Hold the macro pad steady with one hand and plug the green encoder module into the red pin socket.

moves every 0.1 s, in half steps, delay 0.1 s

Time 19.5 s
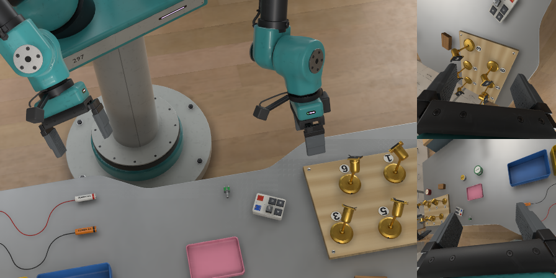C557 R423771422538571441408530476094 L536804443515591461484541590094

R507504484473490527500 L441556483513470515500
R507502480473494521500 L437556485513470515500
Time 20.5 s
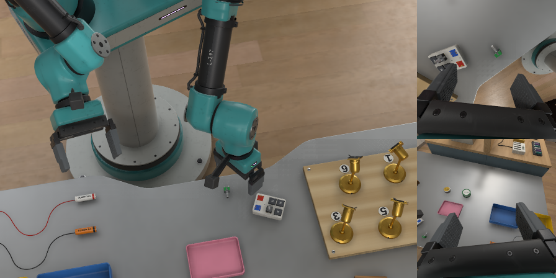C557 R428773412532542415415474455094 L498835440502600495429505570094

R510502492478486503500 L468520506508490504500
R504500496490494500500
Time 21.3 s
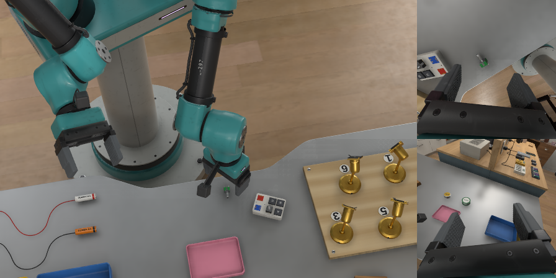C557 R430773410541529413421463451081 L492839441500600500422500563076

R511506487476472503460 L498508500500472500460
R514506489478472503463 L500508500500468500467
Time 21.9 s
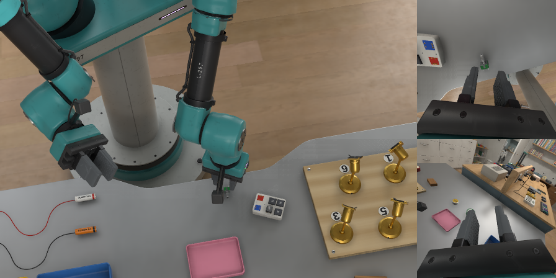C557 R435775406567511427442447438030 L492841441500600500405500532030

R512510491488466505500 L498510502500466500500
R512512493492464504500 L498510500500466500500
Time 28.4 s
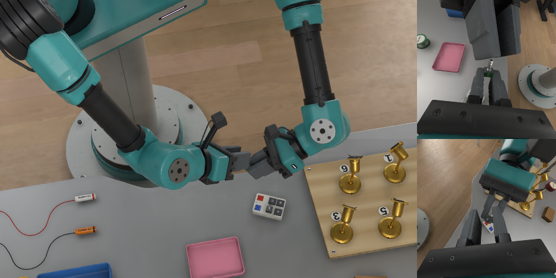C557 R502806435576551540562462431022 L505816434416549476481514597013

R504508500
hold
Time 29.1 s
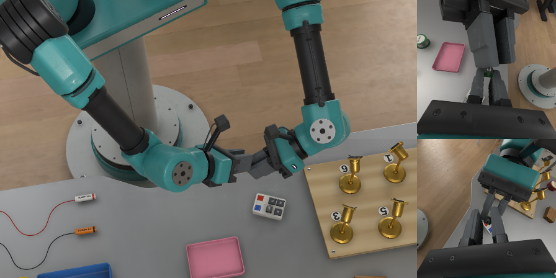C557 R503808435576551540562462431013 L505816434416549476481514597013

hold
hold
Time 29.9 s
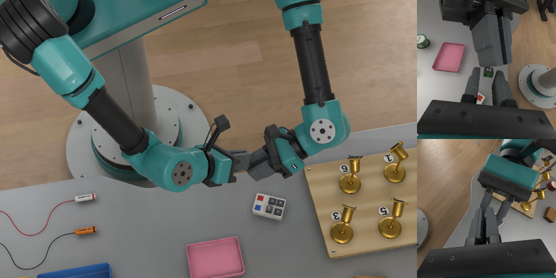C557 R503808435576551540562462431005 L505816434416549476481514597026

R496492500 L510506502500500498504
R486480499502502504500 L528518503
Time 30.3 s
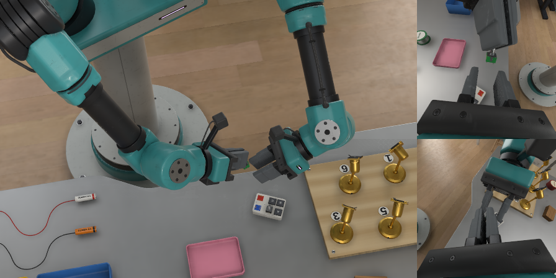C557 R501806435576553539561464430005 L509819434417550477481514597034

R506534490507522522500 L512526493505518476521
R508540490507524524500 L510526492505520472500
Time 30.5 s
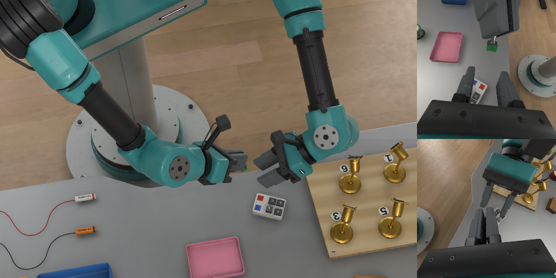C557 R501809434574557535559470425005 L511822433420557483489513598044

R508542490507524524500 L508526492507522472531
R506542490505522524500 L508526492507520474500
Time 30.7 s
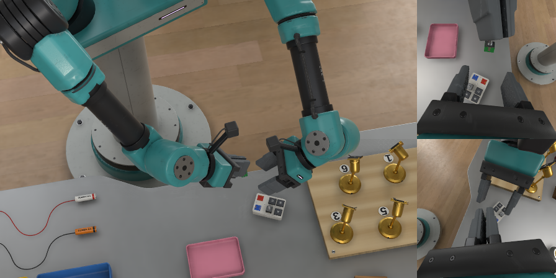C557 R502813433572563530554477419005 L512825432425566490498512599062

R506542490505522524500 L508526490505520474500
R506538490507524524500 L508524492505520474500
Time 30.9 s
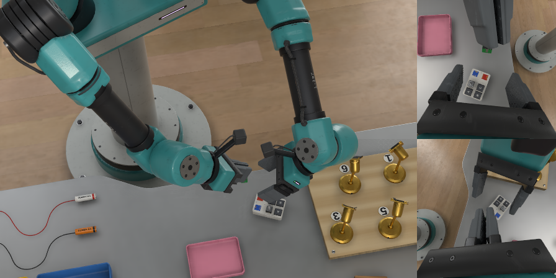C557 R503818432568569526549484414005 L513828431432573498507510599079

R506540490507524524500 L508524492505520472500
R506540490507522524500 L508524492505520472500
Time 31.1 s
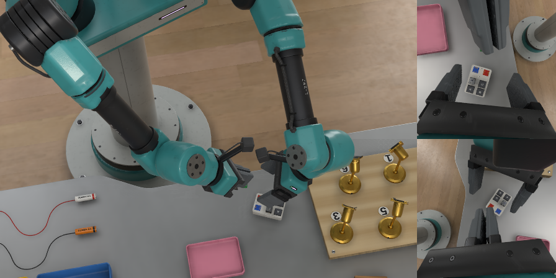C557 R503824430563575521540492409005 L514831430442581506518506598079

R504534490507520522500 L510520492505516476500
R502526492505516516500 L506516494503512482500
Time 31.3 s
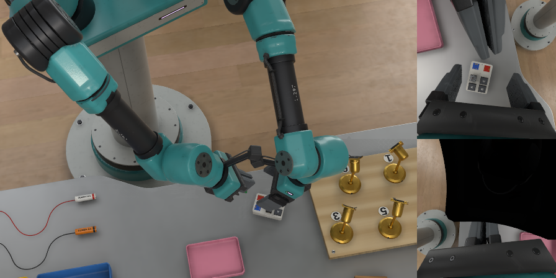C557 R504827430559579519535497406005 L515833430448585509523503597079

R502516496502510510500 L504510498502508490500
L502504500502504496500
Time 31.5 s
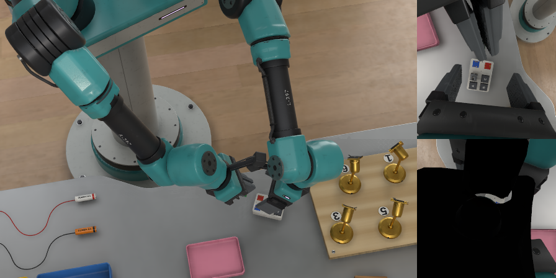C557 R504829429556581517529500404005 L516834429454588512527501596079

R500502500
hold
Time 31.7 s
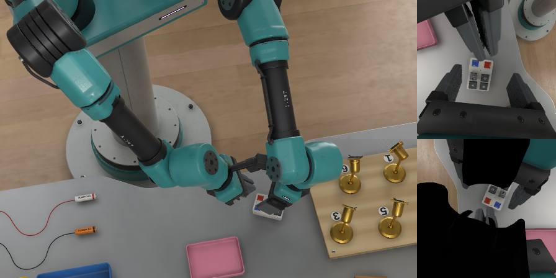C557 R504830429555582517529500404005 L516834429455588513528500596079

hold
R508502504 L502508498500500500488
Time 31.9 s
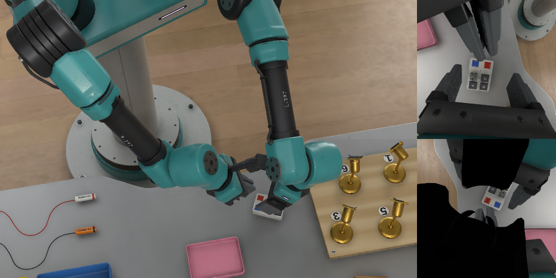C557 R504830429555582517529500404005 L516834429455588513528500596079

R520504507 L506516494500500500482
R530508509 L510526492500498500500
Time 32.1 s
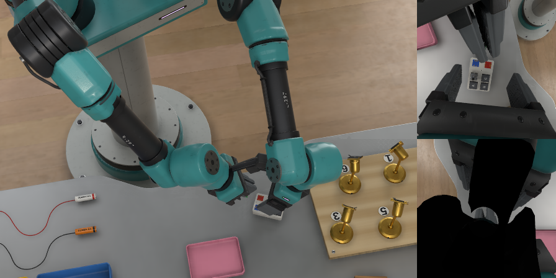C557 R505830429555582517529500404005 L516836429455588513528500596075

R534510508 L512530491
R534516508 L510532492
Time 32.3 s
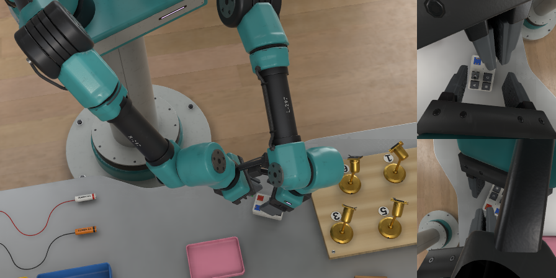C557 R509831430555582517529500404005 L518839428455588513527500596061

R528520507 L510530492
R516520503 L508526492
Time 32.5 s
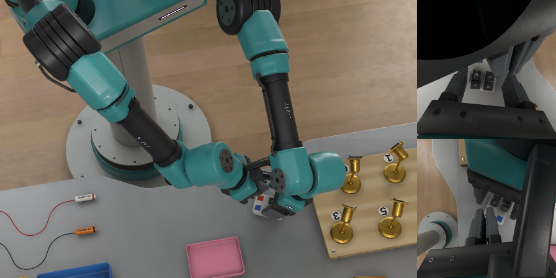C557 R513833431555582517529500404005 L519842427455588513527500596061

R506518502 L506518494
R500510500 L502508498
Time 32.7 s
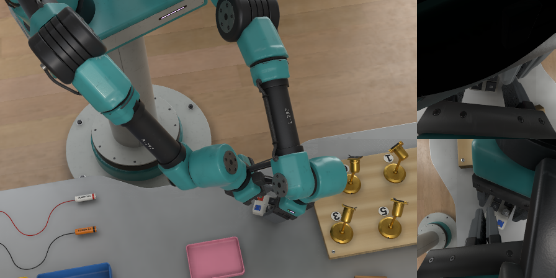C557 R514835431555582517529500404005 L519845426455588513527500596061

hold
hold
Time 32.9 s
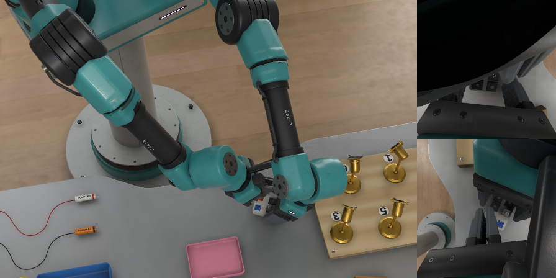C557 R514836431555582517529500404005 L520845426455588513527500596061

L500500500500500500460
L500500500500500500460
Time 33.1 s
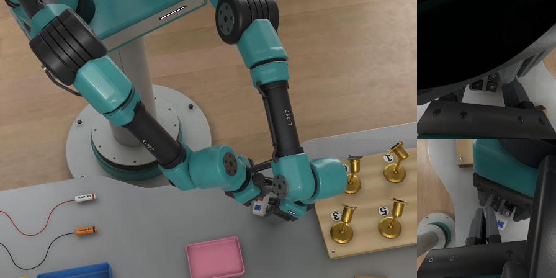C557 R514836431555582517529500404005 L520845426455588513527500596061

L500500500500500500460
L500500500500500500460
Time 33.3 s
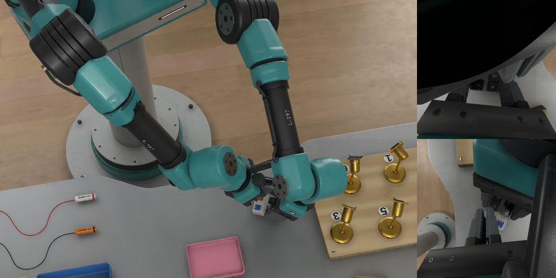C557 R514836431555582517529500404005 L520845426455588513527500596050

L500500500500500500490
L500500500500500500490
L500500500500500500490
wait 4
R500500500502500496500
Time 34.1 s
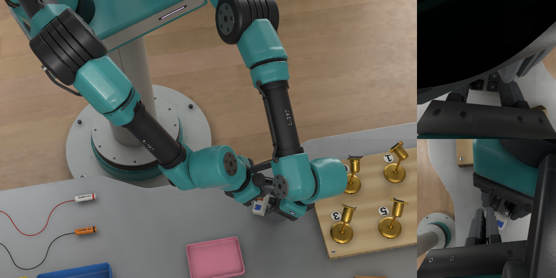C557 R514836431555582517529500404005 L520845426455588513527500596049

R500500500504500490500
R500500500503500486500
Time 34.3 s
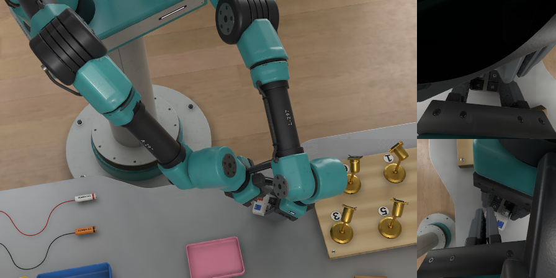C557 R514836431557580518529500404005 L520845426455588513527500596049

R500500502505502484500
R500498502503502486500
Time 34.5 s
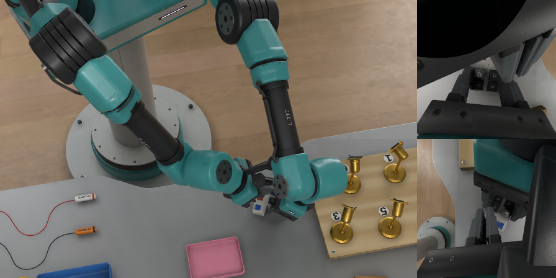C557 R514836431561577519529500404005 L520845426455588513527500596049

R500498500502500490500
R500500500502500494500
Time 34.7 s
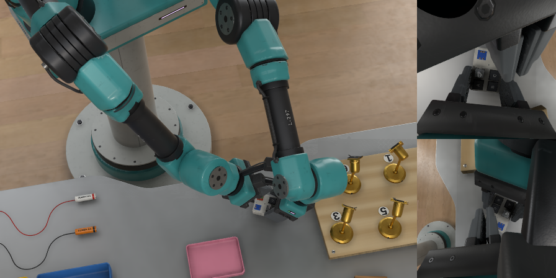C557 R514836432565573519528500404005 L520845426455588513527500596049

hold
R500500500
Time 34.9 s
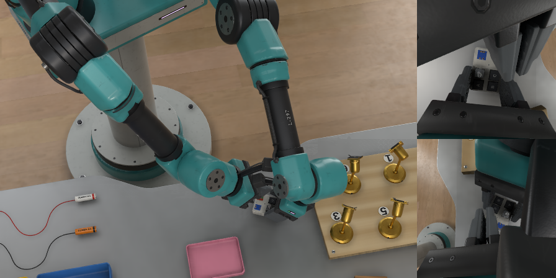C557 R514836431567572520528500404005 L520845426455588513527500596049

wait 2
R500502500
hold
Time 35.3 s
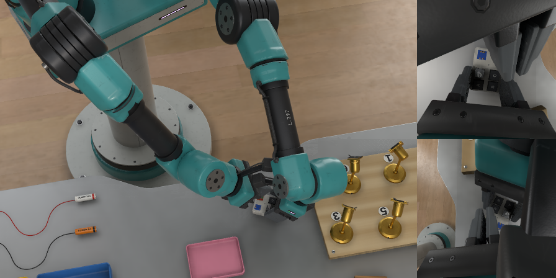C557 R514836431567572520528500404005 L520845426455588513527500596049

R500504500
R500504500
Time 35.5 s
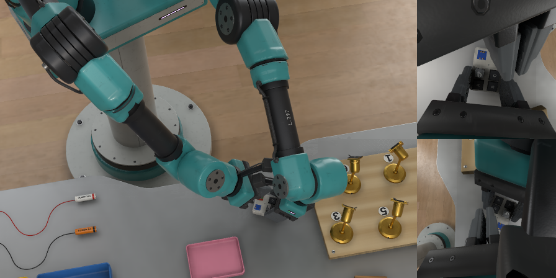C557 R514836431567572520528500404005 L520845426455588513527500596049

R500508500
R500510502
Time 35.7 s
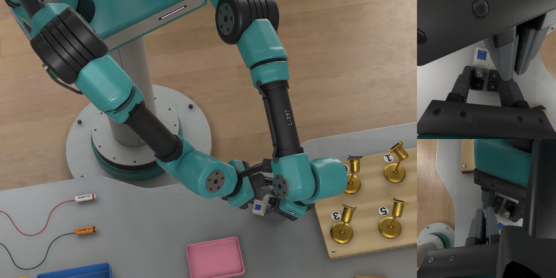C557 R514837431567572520528500404005 L520845426455588513527500596049

R500512502
R500516500
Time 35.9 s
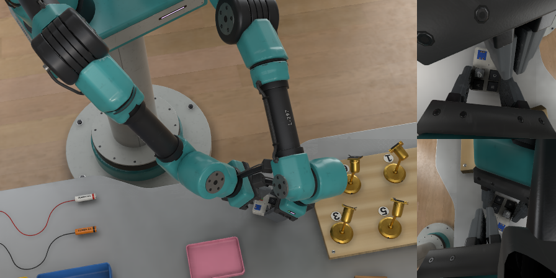C557 R514838432567572520528500404005 L520845426455588513527500596049

R500520500500500502500
R500522500
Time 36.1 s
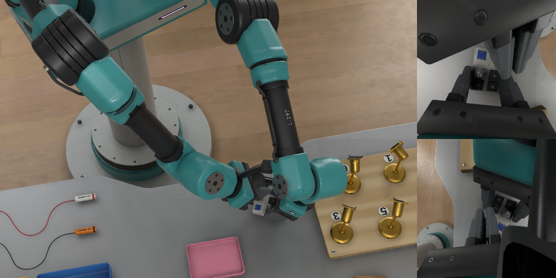C557 R514838431567572520528500404005 L520845426455588513527500596049

R500522500
R500520500
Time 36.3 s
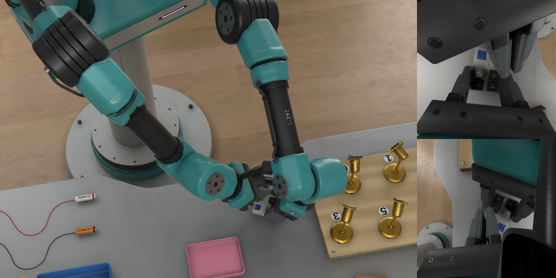C557 R514839432567572520529500404005 L520845426455588513527500596049

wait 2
R500508500
R500498500
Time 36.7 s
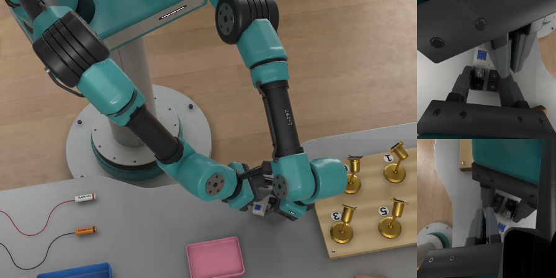C557 R514839432567572520529500404005 L520845426455588513527500596049

hold
R500496500
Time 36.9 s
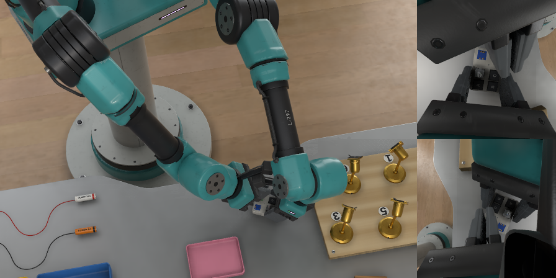C557 R514839432566572520528500404005 L520845426455588513527500596049

L500502500
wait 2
R500500498
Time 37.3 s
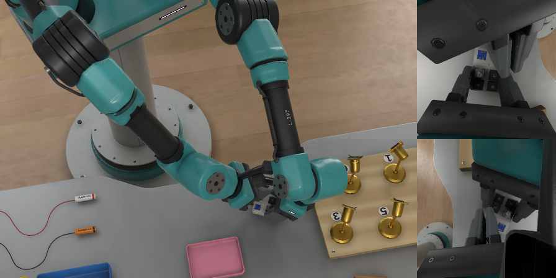C557 R514839432566572520528500404005 L520845426454588513527500596049

R500502498500500500513
hold
